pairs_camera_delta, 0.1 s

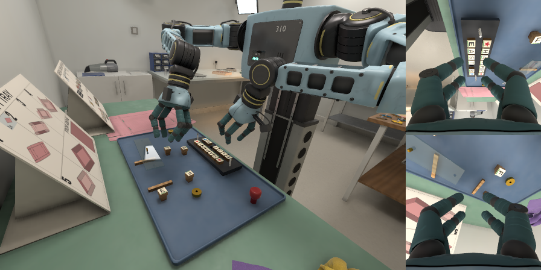R -98 0 516, -22 97 10, 89 24 -38, 30, tips 19 -23 131, 19 23 131, -19 23 131, -19 -23 131. L 91 -1 582, -28 65 70, -84 19 -51, 31, tips 18 23 131, 19 -24 132, -19 -23 131, -19 23 131. Base. Camera 374, 6 -90 -44

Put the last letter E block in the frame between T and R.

R: position x=-8 y=+40 z=-69 rotation rx=-2.8 ry=+15.1 rz=+8.7 grip=-1 index index_x=+0 index_y=+0 index_z=+0 middle middle_x=+0 middle_y=+0 middle_z=+0 ring ring_x=+0 ring_y=+0 ring_z=+0 | L: position x=+28 y=+11 z=-62 rotation rx=-2.2 ry=+1.6 rz=-1.2 grip=-1 thumb thumb_x=+0 thumb_y=+0 thumb_z=+0 index index_x=+0 index_y=+0 index_z=+0 middle middle_x=+0 middle_y=+0 middle_z=+0 ring ring_x=+0 ring_y=+0 ring_z=+0 | base forward=+0 left=+0 turn_left=+0.0
